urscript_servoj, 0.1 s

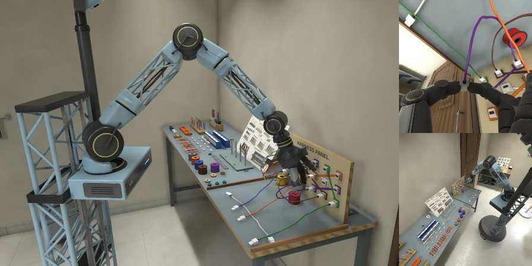R joints -34 43 -33 104 36 18 -89, 826 84 169, 41 -10 -91, 33 94 4, 11, tips 0 -21 157, 30 126 155, 0 14 160, -30 123 158. Torso joints 566. Base. Camera 555 -997 719, -12 95 -29, 99 11 -4
servoj([-0.6010, 0.7456, -0.5820, 1.8089, 0.6224, 0.3228, -1.5603])
rq_move(236)
set_thumb([0.000, -0.021, 0.157])
set_index([0.030, 0.126, 0.155])
set_middle([0.000, 0.014, 0.160])
set_ring([-0.030, 0.123, 0.158])
set_torso([0.566])
set_base([0.000, 0.000, 0.0000])

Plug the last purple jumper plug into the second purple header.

servoj([-0.4338, 0.7152, -0.4020, 1.7805, 0.5935, 0.2948, -1.7675])
rq_move(255)
set_thumb([0.000, -0.011, 0.151])
set_index([0.030, 0.127, 0.155])
set_middle([0.000, -0.006, 0.148])
set_ring([-0.030, 0.126, 0.156])
set_base([0.000, 0.000, -0.0002])
